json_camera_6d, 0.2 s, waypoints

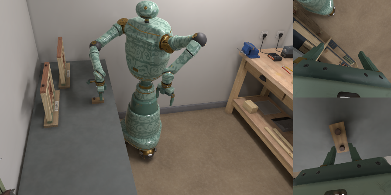R -353 -3 1864, -7 80 60, -24 -60 77, 40. L 122 18 1687, -7 80 60, 75 43 -50, 110. Base. Camera 2021, 7 -80 -60
{"right": {"position": [-0.353, -0.003, 1.864], "rotation": [-0.968, 0.092, -0.232, -0.240, -0.597, 0.765], "gripper": 0.040}, "left": {"position": [0.122, 0.018, 1.687], "rotation": [0.657, -0.413, 0.630, 0.751, 0.435, -0.497], "gripper": 0.110}, "base": [0.000, 0.000, 0.000]}

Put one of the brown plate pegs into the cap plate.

{"right": {"position": [-0.352, -0.003, 1.864], "rotation": [-0.968, 0.092, -0.233, -0.240, -0.597, 0.765], "gripper": 0.000}, "left": {"position": [0.122, 0.018, 1.687], "rotation": [0.657, -0.413, 0.630, 0.751, 0.435, -0.497], "gripper": 0.110}, "base": [0.000, 0.000, 0.000]}
